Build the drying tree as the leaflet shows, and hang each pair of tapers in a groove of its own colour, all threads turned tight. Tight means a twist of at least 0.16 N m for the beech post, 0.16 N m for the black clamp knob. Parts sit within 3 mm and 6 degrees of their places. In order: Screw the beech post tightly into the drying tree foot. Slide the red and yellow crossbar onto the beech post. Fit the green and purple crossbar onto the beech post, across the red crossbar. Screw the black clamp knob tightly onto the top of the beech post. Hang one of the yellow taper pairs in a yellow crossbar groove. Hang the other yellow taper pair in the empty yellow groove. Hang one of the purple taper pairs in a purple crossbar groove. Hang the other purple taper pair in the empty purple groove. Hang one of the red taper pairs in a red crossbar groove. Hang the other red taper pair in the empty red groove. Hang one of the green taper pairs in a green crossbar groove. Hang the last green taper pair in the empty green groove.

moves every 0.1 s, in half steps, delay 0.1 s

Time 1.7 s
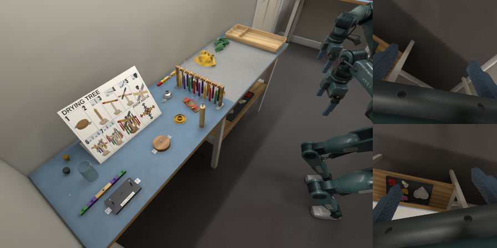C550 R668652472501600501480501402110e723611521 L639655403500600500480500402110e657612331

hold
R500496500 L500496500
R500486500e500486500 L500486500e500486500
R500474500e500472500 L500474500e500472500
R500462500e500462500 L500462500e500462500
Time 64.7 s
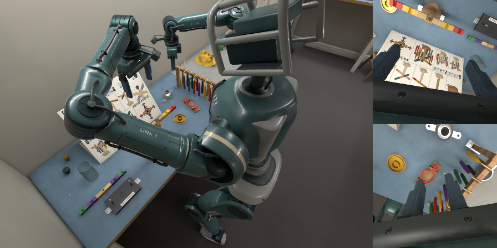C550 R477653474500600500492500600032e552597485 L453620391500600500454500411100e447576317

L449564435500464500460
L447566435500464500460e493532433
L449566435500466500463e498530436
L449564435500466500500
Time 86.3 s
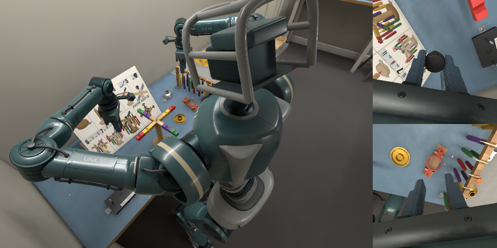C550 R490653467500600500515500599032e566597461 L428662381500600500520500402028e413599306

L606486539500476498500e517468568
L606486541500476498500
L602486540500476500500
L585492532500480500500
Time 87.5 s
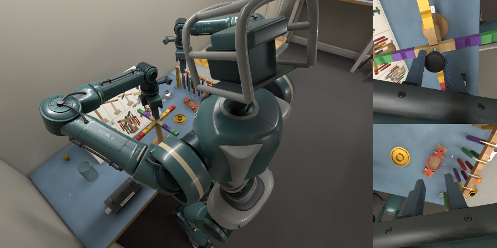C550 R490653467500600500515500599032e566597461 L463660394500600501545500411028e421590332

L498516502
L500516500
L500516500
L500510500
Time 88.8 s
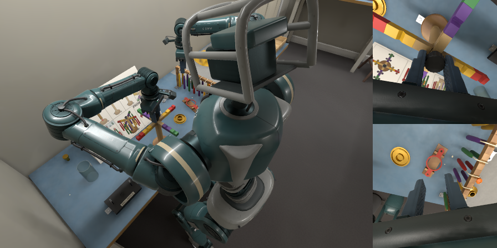C550 R490653467500600500515500599032e566597461 L463664393501600501458501409028e419597333

L500502500500606502500
L500502500502606502500e496512499
L500502500502608500500
L500502500500608500500
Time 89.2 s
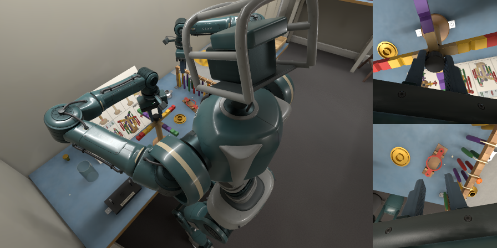C550 R490653467500600500515500599032e566597461 L463664393501600501406501466029e418599333

L500502500500606502500e498510502
L498502500500606502500
L498502500500606502500
L498502500502606502500e498510500
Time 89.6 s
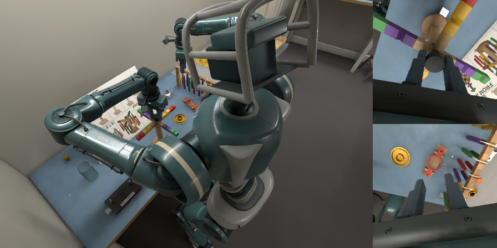C550 R490653467500600500515500599032e566597461 L463664393501600501410501544028e418602333

L498502500502608502500
L498502500502606502500
L498502500502606502500e500504500
L498502500502606502500
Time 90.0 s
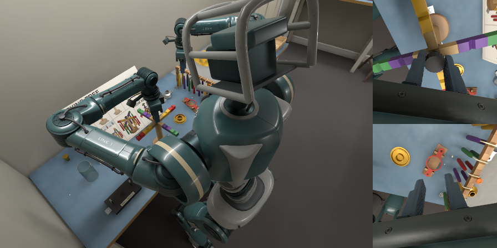C550 R490653467500600500515500599032e566597461 L463664393501600500469500595028e417605333

L498502500502606502500
L498502500502606500500
L498502500502606500500e500504500
L498502500502608500500
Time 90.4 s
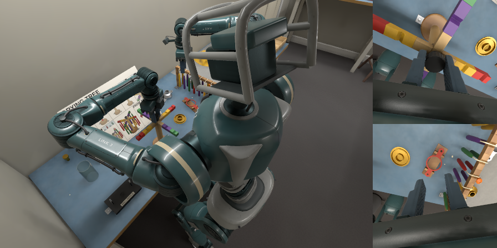C550 R490653467500600500515500599032e566597461 L463664393501600500545500589028e417607334

L498502500502606500500
L498502500502606500500
L498502500502606500500e498506498
L498502500502606500500
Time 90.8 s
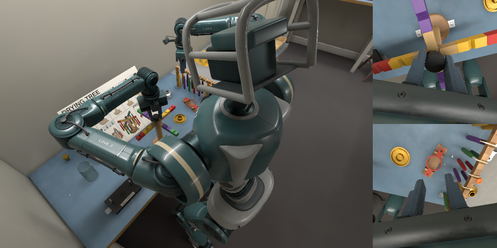C550 R490653467500600500515500599032e566597461 L463664394500600500595500530028e417609334

L498502500502600500500
L498502500500562500500
L498502500500522500500
hold
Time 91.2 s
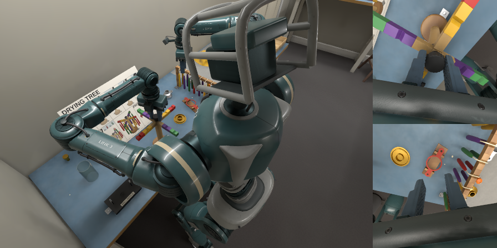C550 R490653467500600500515500599032e566597461 L463664394500600501594500465028e417610334

L498502500500500500500
hold
L498502500500500500513
hold
hold
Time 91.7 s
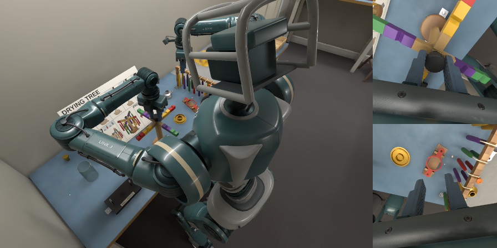C550 R490653467500600500515500599032e566597461 L463664394500600501593500463031e417610334

hold
L502500500500492500500
L500500500500454500500e500494500
L500500500500414500500
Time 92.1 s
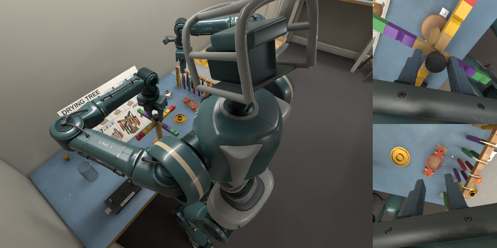C550 R490653467500600500515500599032e566597461 L463664394500600501594500466041e417610334

L500500500500396500500e500488498
L500500500500394498500
L500498502500392500500
L500500500500392500500e502488500
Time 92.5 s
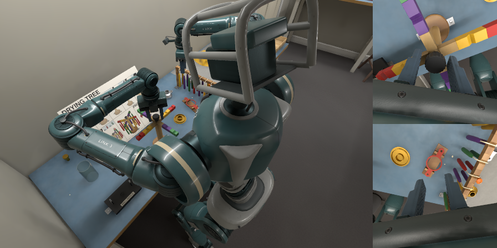C550 R490653467500600500515500599032e566597461 L463664394501600501594499535041e417608334

L500500500500392500500
L500500500500392498500
L500500500500392498500
L500500500500392500500e502488500
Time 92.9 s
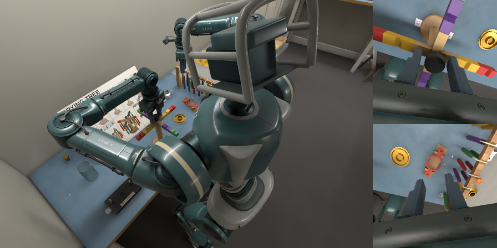C550 R490653467500600500515500599032e566597461 L463664394501600501540499592041e417607334

L500500500500392500500
L500500500500392500500
L500500500500392498500e504486501
L500500500500394498500
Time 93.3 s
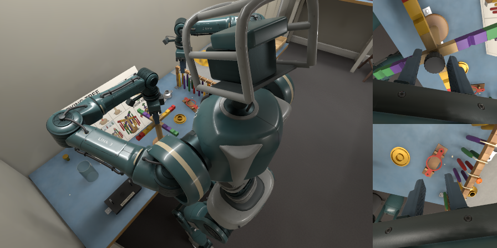C550 R490653467500600500515500599032e566597461 L463664394500600501461499592041e417605333

L500500500498392500500
L500500500498392500500
L500500500500392498500e502486498
L500500500500392498500
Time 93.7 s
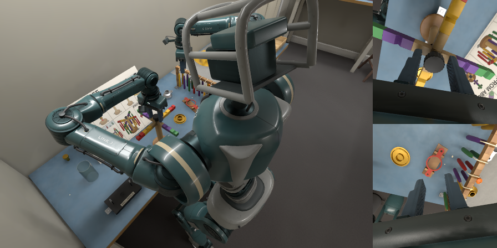C550 R490653467500600500515500599032e566597461 L463664394500600500407500537041e418602334

L500500498500392500500
L502500500500392500500
L500500500500392500500e504484499
L500500500500392498500
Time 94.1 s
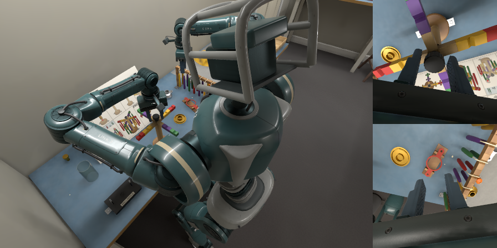C550 R490653467500600500515500599032e566597461 L463664394500600501409501458041e418600333

L500498500500392498500
L500500500500392500500e504484501
L500500500500392500500
L500500500500400500500
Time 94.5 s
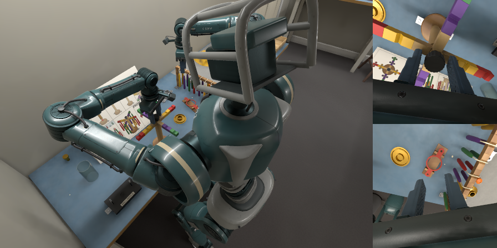C550 R490653467500600500515500599032e566597461 L463664393500600501467501405041e419596333

L500502500500438498500
L500500500500478500500
L500500500500496500500
L500500500500500500460
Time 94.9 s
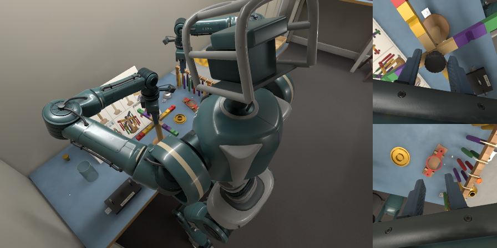C550 R490653467500600500515500599032e566597461 L463664393500600501515501401041e420595333

hold
hold
hold
hold
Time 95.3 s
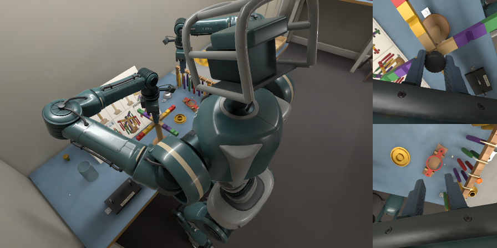C550 R490653467500600500515500599032e566597461 L463664393500600501515501401029e420595333

hold
L500500500500508500500
L500500500500546500500e500500500
L500500500500586500500
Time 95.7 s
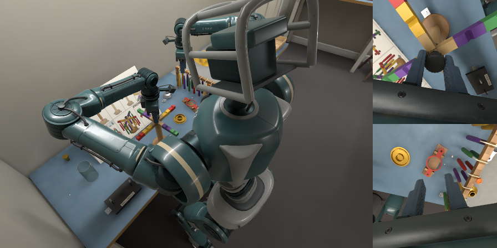C550 R490653467500600500515500599032e566597461 L463664393500600501509501400028e419595333

L500500500500604500500
L500500500500608502500
L500500500500610502500e498510502
L500500500500610502500
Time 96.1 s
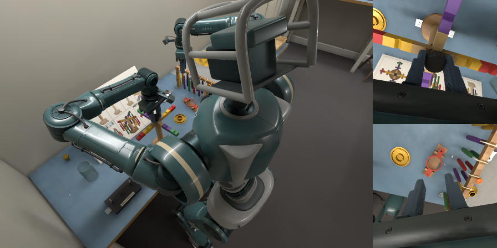C550 R490653467500600500515500599032e566597461 L463664394501600501437501422028e419598333

L500500500500608502500
L500500500500608500500e498508500
L498500498500608500500
L498500498502608502500
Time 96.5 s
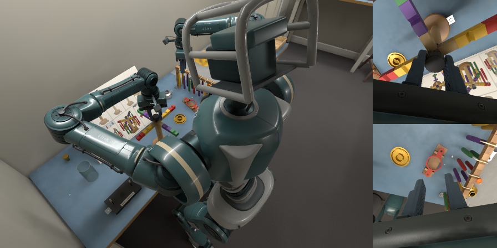C550 R490653467500600500515500599032e566597461 L463665394501600501400501492028e418600333

L498500500502610502500
L498500500500610502500e498510502
L498500500500608502500
L498500500502608502500
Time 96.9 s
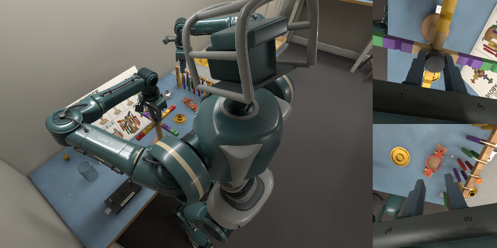C550 R490653467500600500515500599032e566597461 L463665394501600500425501567028e417603334

L498500500502610502500e498502498
L498500500502610502500
L498500500502608502500
L498500500502608502500
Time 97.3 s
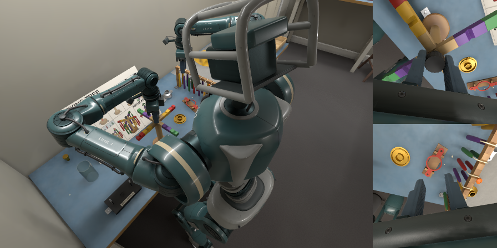C550 R490653467500600500515500599032e566597461 L463665393501600500497500600028e417605334

L498500500502610500500e498506498
L498500502502610500500
L498500502502610500500
L498500502502608500500e498504498
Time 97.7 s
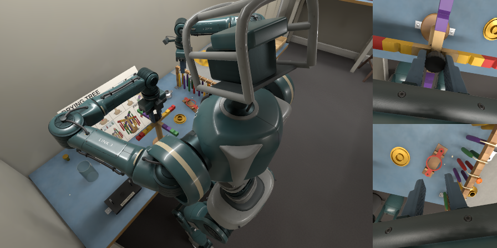C550 R490653467500600500515500599032e566597461 L463665393501600500571500571028e417607334

L498500502502608500500
L498500502502608500500
L500500502502608500500
L500500502502602500500e498502498
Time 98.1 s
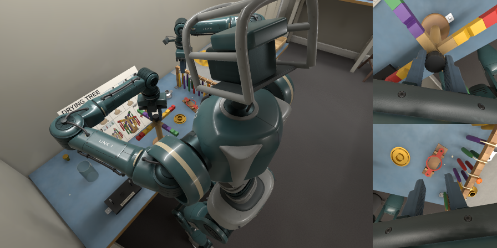C550 R490653467500600500515500599032e566597461 L463665393500600500600500498028e417609334

L500500502502564498500
L500500500502524498500
hold
hold
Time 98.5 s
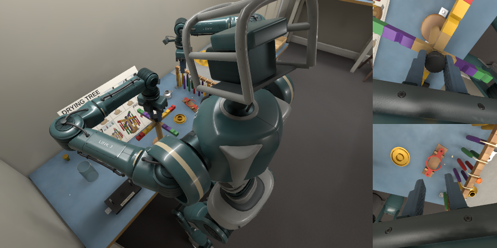C550 R490653467500600500515500599032e566597461 L463665393500600501592500460028e417609334

L500500500500500500513
hold
hold
hold
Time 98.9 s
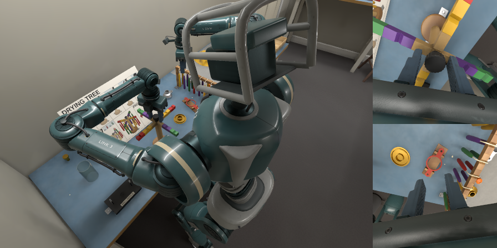C550 R490653467500600500515500599032e566597461 L463665393500600501592500460041e417609334

L500500500500492500500
L500500500500454500500
L500500500500414498500
L500500500500396498500
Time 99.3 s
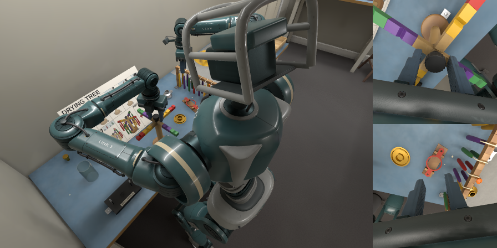C550 R490653467500600500515500599032e566597461 L463665393500600501598500482041e417609334

L500500500500392500500e502486500
L500500500500392500500
L500498500500392500500
L500500500500390498500
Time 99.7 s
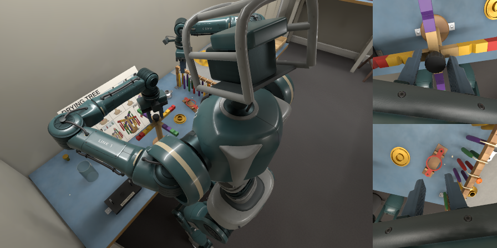C550 R490653467500600500515500599032e566597461 L463665393500600501581499558041e417608334

L500500500500390498500e502490500
L500500500498392500500
L500500500498392500500
L500502500500392500500
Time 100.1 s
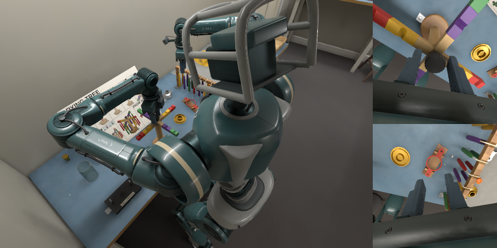C550 R490653467500600500515500599032e566597461 L463664393500600501513499599041e417606334

L500500500500392500500e500488498
L500500500500392498500
L500498500500392498500
L500500500500392500500e502486498
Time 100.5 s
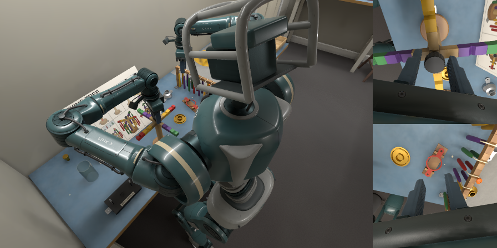C550 R490653467500600500515500599032e566597461 L463665393501600501438500578041e417604333

L500500500500390500500
L502500500500392500500
L500500500500392498500e504486501
L500500500500390498500
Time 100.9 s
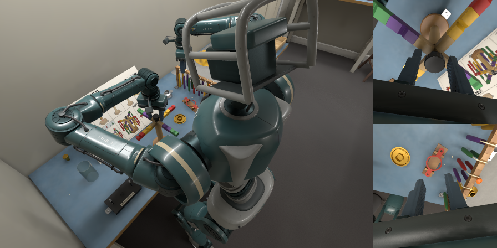C550 R490653467500600500515500599032e566597461 L463665393500600501400500509041e418602333

L500500500500390498500
L500500500500392500500
L500500500498392500500e504484501
L500500500500392498500
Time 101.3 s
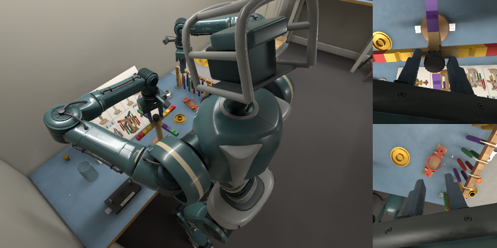C550 R490653467500600500515500599032e566597461 L463665393500600501425501433041e418600333

L500500500500392498500
L500500500500390500500e504482499
L500500500500398500500
L500500500500438500500
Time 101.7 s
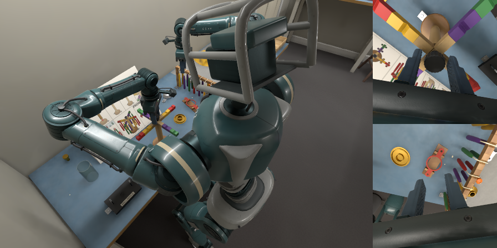C550 R490653467500600500515500599032e566597461 L463665394500600501497501400041e419596333

L500500500500478500500
L500498500500496500500
L500500500500500500460
hold
